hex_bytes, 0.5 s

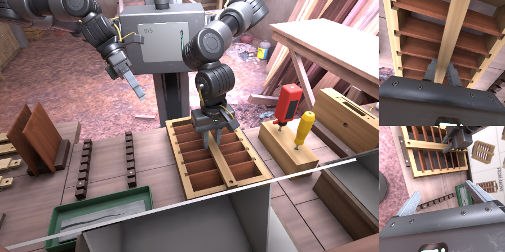R -156 338 555, 50 75 -42, 20 -58 -79, 110. L 51 462 470, -1 100 1, -97 0 -26, 25. Base. Camera 530, -2 64 77, 100 3 0

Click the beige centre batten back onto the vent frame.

8008008008008008000007F8800742800800800FFF800800800
